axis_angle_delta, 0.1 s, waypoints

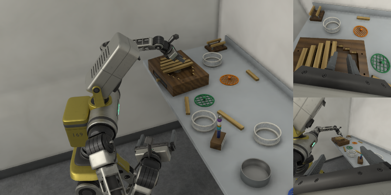R 283 -271 344, 20 97 -12, 95 -16 26, 110. L 448 547 164, 63 28 -73, 27 -95 -13, 29. Base. Camera 296 -1121 1174, -4 79 -61, 100 -2 -8

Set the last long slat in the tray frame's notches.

left position: 3.1 -5.8 0.0; rotation: -0.11 0.02 -0.99 12.6
base: -0.1 0.0 0.0
